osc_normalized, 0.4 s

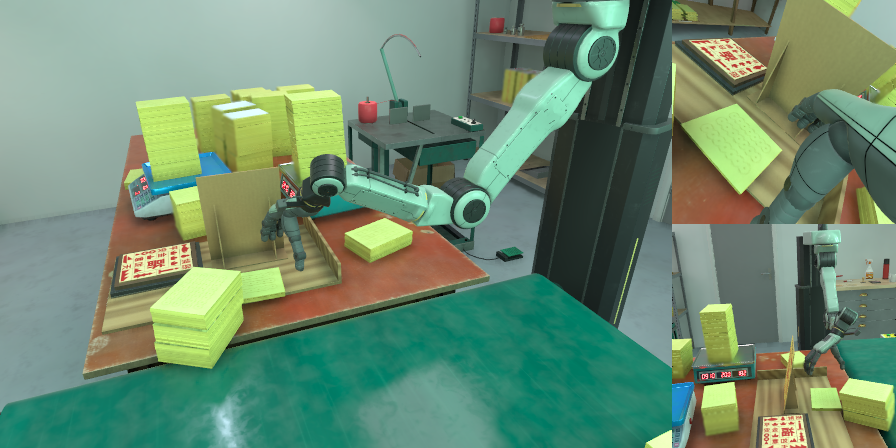R 696 -290 888, 15 -5 -99, 1 -100 5, 115, tips 20 -24 141, 27 136 143, 5 136 143, -17 137 139. Base. Camera 1111 614 1439, -48 -76 -44, -83 55 -4

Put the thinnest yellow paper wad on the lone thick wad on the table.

[0.243, -0.140, -0.002, -0.018, -0.031, -0.378, -1.00, 0.000, 0.000, 0.000, 0.000, 0.000, 0.000, 0.000, 0.000, 0.000, 0.000, 0.000, 0.000, 0.000, 0.000, 0.000]
